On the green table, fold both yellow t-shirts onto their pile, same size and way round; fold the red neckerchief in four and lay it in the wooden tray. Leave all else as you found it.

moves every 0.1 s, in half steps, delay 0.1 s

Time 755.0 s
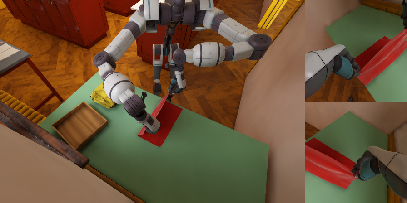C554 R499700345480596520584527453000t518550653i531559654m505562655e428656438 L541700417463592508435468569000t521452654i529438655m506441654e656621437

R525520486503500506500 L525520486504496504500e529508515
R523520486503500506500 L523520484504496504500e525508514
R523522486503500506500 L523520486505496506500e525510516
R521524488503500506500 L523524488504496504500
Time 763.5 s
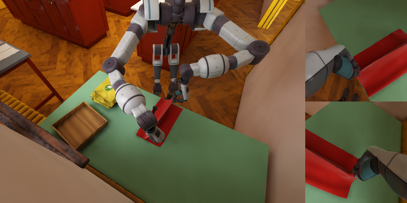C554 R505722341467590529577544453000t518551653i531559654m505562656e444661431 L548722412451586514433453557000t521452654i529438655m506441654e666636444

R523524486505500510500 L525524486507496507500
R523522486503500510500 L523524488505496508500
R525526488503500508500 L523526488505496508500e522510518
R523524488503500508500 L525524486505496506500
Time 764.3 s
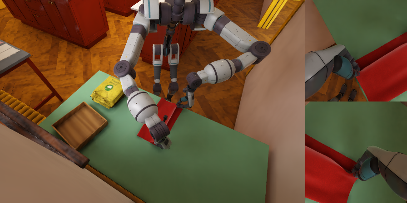C554 R513731336457584535571555456000t518551653i531559654m505562656e462660423 L558731407443580518435442549000t521452654i529438655m506441654e674641451

R508508497 L506506495
hold
hold
hold
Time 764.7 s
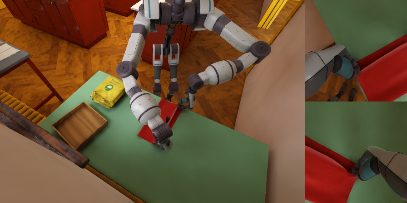C554 R514732336456583535571556456000t518551653i531559654m505562656e464660423 L558732406442580518435442549000t521452654i529438655m506441654e675642452

hold
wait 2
R504502498502500500500 L504500498500500502500
R508504495 L508502497
R512504495502500502500 L510504495500498502500
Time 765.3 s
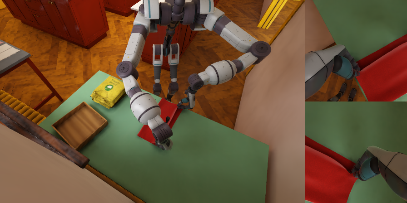C554 R514732336456583535571556457000t518551653i531559654m505562656e466660422 L559732406442579518435441549000t521452654i529438655m506441654e675642453

R512504495 L508504495500498502500
R510502495 L508504495
R506502495500500502500 L508504497502500502500
R504502498
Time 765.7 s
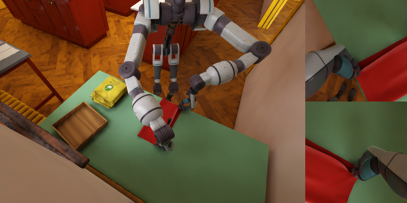C554 R517733335455582536570557457000t518551653i531559654m505562656e469660421 L560733405441579518436441548000t521452654i529438655m506441654e677642454

L502502500500500502500
R502500500
hold
hold
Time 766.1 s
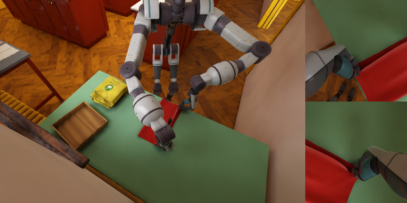C554 R517733334455582536570557457000t518551653i531559654m505562656e470660421 L561733405440578518436440548000t521452654i529438655m506441654e677643454

Rt505516494i498491496m502494496 L502498498t502482493i500512495m500503497
R502500498t504504498i500502500m501504498 Lt501494497i500500499m500493499
R504498498t503490500i499513501m501514499 L504498498t501507499i500487500m499483501
R506498497t503484501i500514500m500515499 L504500498t500512500i499484501m500487500
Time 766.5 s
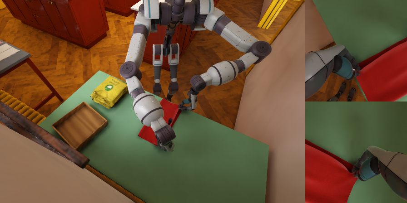C554 R517733334455582536570557457000t518550652i531564655m506567654e470660421 L561733405440578518436440548000t521452652i530434655m506434654e677642454

R504498498t504484501i498518500m500514500 L506498497t501514501i500481501m500485501
R504498496t501491500i499511500m500507500 L506498497t500508501i500491500m500493500
R504498496t500498500m500502500 L506498497i500498499
R504498498i500501500 L504498498i500502499
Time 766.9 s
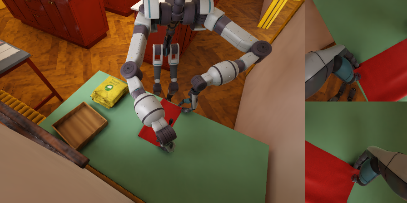C554 R518733333455582536570557457025t522535653i529580655m506580654e472659420 L562733404440578518436440548024t522464653i530419655m506421654e678642455

Ri500499500 L502498498
R502498498 L502498498502500498500
hold
L500500498500500500500
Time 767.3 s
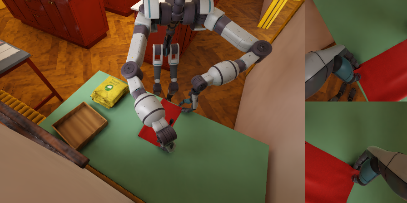C554 R519732333455582536570557457023t521536653i529579655m506580654e472659420 L563732404441578519436440547024t522464654i530420655m506421655e678642454

hold
hold
hold
R508500497 L508500497
R515500493 L515500493e506490503
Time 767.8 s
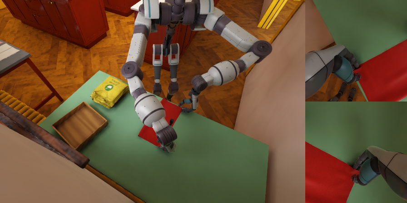C554 R519732333455582536570557457023t521536653i529579655m506580654e473659420 L563732404440578519436440548024t522464654i530420655m506421655e678642455

R525498488500500498500 L525500488500502498500
R529498485 L529498483498502498500
R527496486498500496500 L527496486498502496500
R523492488496500496500 L521492488496502496500
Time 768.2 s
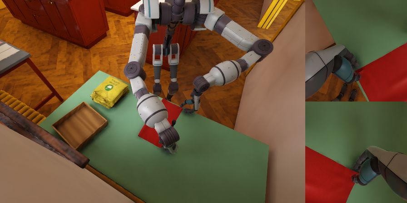C554 R524732331456582536571557457023t521536653i529579655m506580654e479658419 L568732401441579519436441549024t522464654i530420655m506421655e680640456

R513482491495500494500 L515484491495502494500
R511474493495500490500 L511474493493504493500
R510466495493500491500 L510464495493504491500
R506462495493500491500 L508462495493504491500
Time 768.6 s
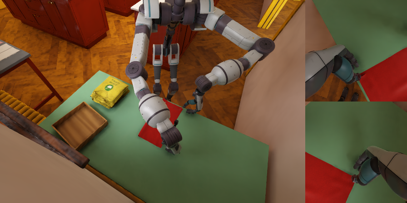C554 R527728329460585533573552455023t521536653i529579655m506580654e477657419 L571729399445582517435445552024t522464654i530420655m506421655e681637457

R504462500495500490500 L502462498493504491500e497470492
R500464500495500488500 L498466500493504491500e495470490
R496468502495500488500 L496466502493504491500
R492466503493502489500e456496506 L494468505493504491500
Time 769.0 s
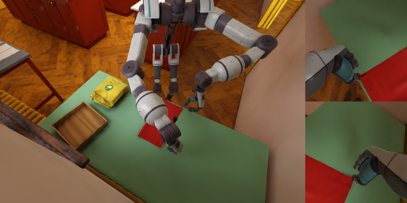C554 R528721328466589529576545454023t521536653i529579655m506580654e470657420 L572721399451586514433452556024t522464654i530420655m506421655e681631455

R490468505495502490500e457494510 L492468505491504491500
R489468507495500490500e457496510 L490468505491504491500
R487470507495500490500 L487468507493504491500
R485468509493500491500 L485468509493504491500
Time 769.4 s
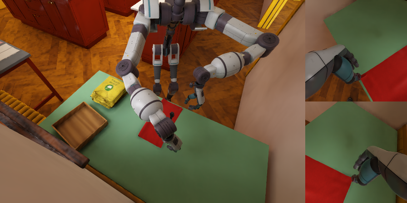C554 R526715329472592526579537452023t521536653i529579655m506580654e462656422 L571715400457589510432460561024t522464654i530420655m506421655e679628453

R483466510493500489500 L481468510493506491500
R479470512495500488500 L479470512493506493500
R481476512497500490500 L481474510493504495500
R485482507497500494500 L485482509495502494500e485482487
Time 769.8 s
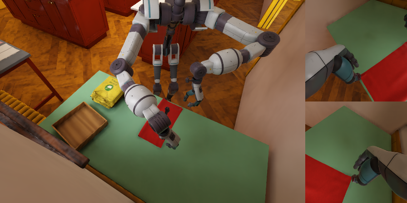C554 R523709331479595521581529450023t521536653i529579655m506580654e453657425 L567709402462592507432467565024t522464654i530420655m506421655e676624451

R492490505
hold
L502502500
hold
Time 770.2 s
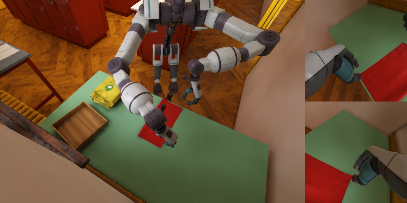C554 R521707332480596521582528450023t521536653i529579655m506580654e451657426 L566707402464593506431469566023t522464654i530420655m506421655e674623449

hold
B500501498
B499505491
B498511481
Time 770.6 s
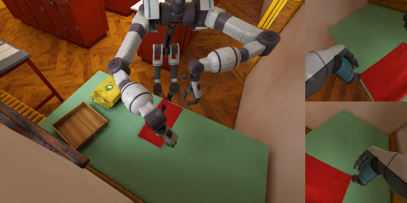C554 R521707332480596521582528450023t521536653i529579655m506580654e451657427 L565707402464593506432469566023t522464654i530420655m506421655e674623449

B497517470
B497523460
B497528451
B496532444
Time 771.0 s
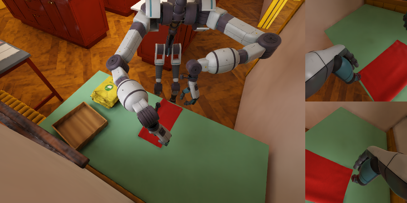C554 R509707337482596522577528442023t521536653i529579655m506580654e446657439 L559707403465593509438469572023t522464654i530420655m506421655e671623438

B496535438
B496538434
B496539431
B495540430
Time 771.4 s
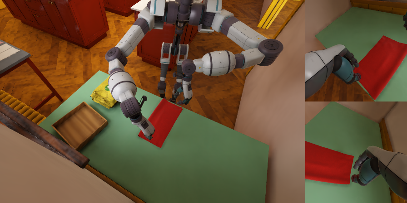C554 R486707349487596525566528430023t521536653i529579655m506580654e442657461 L547707405467593515451469582023t522464654i530420655m506421655e663623420

B495539430
B496538433
B496536437
B496533443
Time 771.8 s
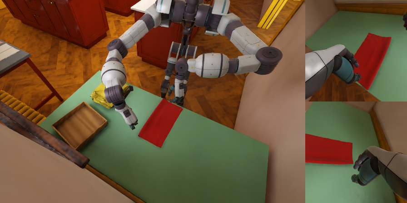C554 R464707367492596527551527419023t521536653i529579655m506580654e442657485 L535707411470593521467469589023t522464654i530420655m506421655e651623403

B497528449
B497523458
B498518468
B498513478
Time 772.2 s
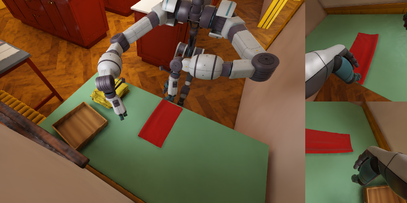C554 R451707381495596528540527413023t521536653i529579655m506580654e445657500 L527707415473593525480469593023t522464654i530420655m506421655e642623393

B499506489
hold
hold
hold
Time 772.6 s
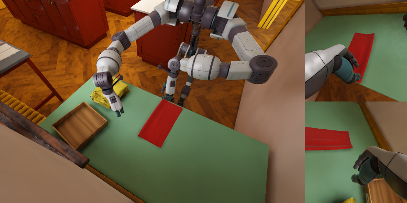C554 R448707385496596528537528411023t521536653i529579655m506580654e445657502 L525707416474593526482469593023t522464654i530420655m506421655e641623392

hold
hold
R508500505498502500500t500499500i500501500m500501500 L506500499498502500500m500499500
R515500511494504499500t500496500i500505500m500504500 L512500497494506499500t500503500i500496500m500496500
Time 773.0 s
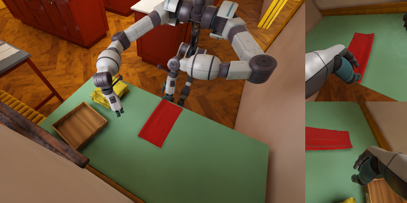C554 R448707385496596528537528411023t521536653i529579655m506580654e445657503 L525707417474593526482469594024t522464654i530420655m506421655e641623392

R522500520490506499500t500492500i500508500m500508500 L520500496490512499500t500507500i500493500m500492500
R528498526488508497500t500490500i500510500m500510500 L524498498486514497500t500510500i500490500m500490500
R535498529486510497500t500489500i500511500m500511500 L526498498484514497500t500511500i500489500m500489500
R537502529486510497500t500489500i500511500m500511500 L526500498484516497500t500511500i500489500m500489500
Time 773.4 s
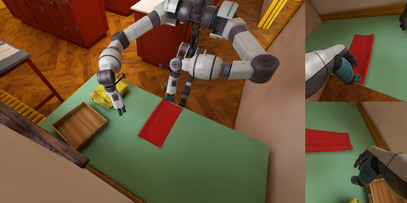C554 R453707388498598522533521408041t521527653i529588655m506589654e441661513 L529707416477595520489477597040t521472654i530412655m506412655e644621392

R536502527486510497500t500488500i500511500m500511500 L526504496486516497500t500512500i500489500m500489500
R536502525486510497500t500488500i500511500m500511500 L526504496486516497500t500512500i500489500m500489500e520488502
R538500527486510495500t500488500i500511500m500511500 L526502496486514497500t500512500i500489500m500489500
R538500527486508495500t500489500i500511500m500511500 L524502498486514497500t500512500i500489500m500489500
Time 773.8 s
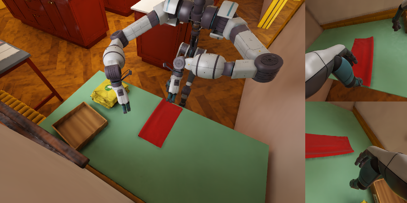C554 R461707393500599511527511404069t521513653i530602655m506603654e438666523 L535708414481597513500487599068t521486654i530398655m506398655e648619392

R539502529486508497500t500489500i500511500m500511500 L526504498486514497500t500511500i500489500m500489500
R541502529486510497500t500489500i500511500m500511500e488514549 L524504498486516497500t500511500i500489500m500489500
R542502526486510497500 L524504498486516497500
R542504526486510497500 L524504498486516497500
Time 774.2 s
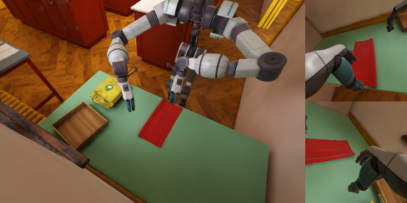C554 R469707398502600501520501402097t521500653i530617655m506616654e436669533 L540708413483598505510497599096t521500654i530384655m506384655e653619393

R542502526486508497500 L524504498484514497500
R541504529486508497500 L522506500484514497500e516494503
R543502528486508497500 L522506500486514497500
R543504528486510497500 L522504498486516497500
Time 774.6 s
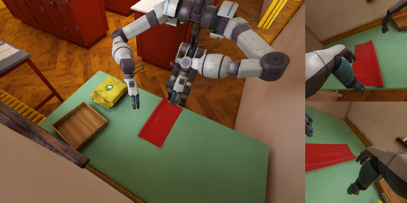C554 R477708403504600491514490402101t521497653i530619655m506619654e436673542 L544709413485599496521507598100t521502654i530382655m506382655e657619394

R545506528486510497500 L522506500486516497500
R546504526486510497500 L520506500484516497500
R547502528486510497500 L520506500484514497500
R547506528486510499500 L520508502486514499500e520500504
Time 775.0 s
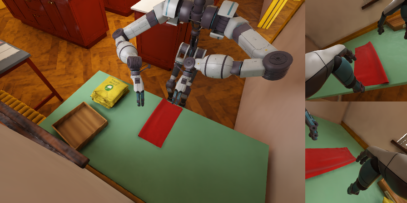C554 R486708408504598480507480402101t521497653i530619655m506619654e437678549 L549710412486598487532517593100t521502654i530382655m506382655e661619395

R549506530486510501500 L522508502486514501500
R553506531486510501500 L522508500486514505500
R559510535486512501500 L524510502485512507500e549534512
R563514537486512503500e528550524 L526512502485512507500e562550519
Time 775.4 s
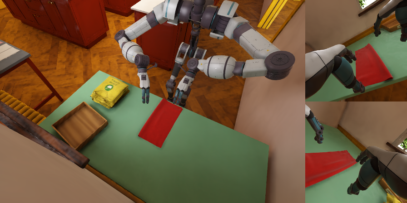C554 R496709414502596471500471404101t521497653i530619655m506619654e441686556 L553711412483596479540527588100t521502654i530382655m506382655e668622396

R567516536486512503500e534554521 L526514502485514507500e568560524
R567514536484512503500e542558520 L524514500485514507500e569554528
R567520536486512503500e550566522 L524518502487512507500e561544527
R565522536486512503500e556568523 L522518502487512507500e559542529
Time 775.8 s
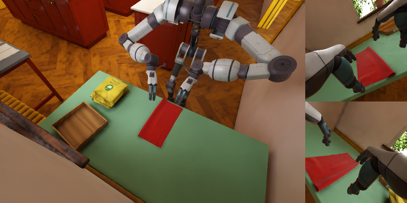C554 R509711421498592461492461408101t521497653i530619655m506619654e449698560 L557714412476593471547537580100t521502654i530382655m506382655e680632401

R565524534486512503500e560566523 L522520502485514507500e559542533
R563528533486512505500e564566524 L522524502485514507500e555538531
R559530527486514505500e568564524 L518524502485514507500e551536532
R552532522486514503500 L516524501487514507500e545536534
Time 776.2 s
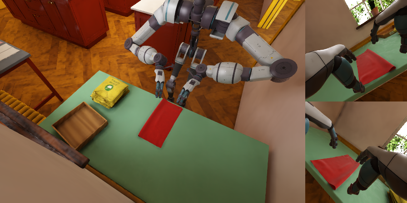C554 R521716427492588453486452413101t521497653i530619655m506619654e462711565 L561718413469588464552547571100t521502654i530382655m506382655e691639407

R542532516486512503500 L514526501487512507500e541532529
R535532511486512503500 L510528501487512507500e528524522
R526534504486510505500 L506530501487510507500e513520513
R520538500486508503500 L502536502489508509500e503522506
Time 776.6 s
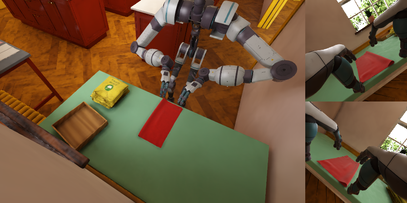C554 R529721430486583445479444420101t521497653i530619655m506619654e474720570 L563722413462583458555556562100t521502654i530382655m506382655e696645412

R512548497488504503500 L500546498491504509500e490530501
R509554493490500503500 L497556494493502507500e482536498
R505560492490500503500 L495562490493500507500e476540496
R503566492490500503500 L495568490493500507500e472542496
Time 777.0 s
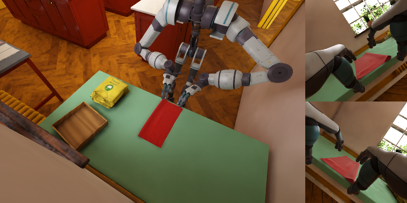C554 R532731429483578439479437425101t521497653i530619655m506619654e480724575 L563732412457578454554563556100t521502654i530382655m506382655e693651411

R501556492492500503500 L493558493495500507500e474538496
R499542494494500503500 L495544494496500504500e480528498
R500524498 L498526498
hold
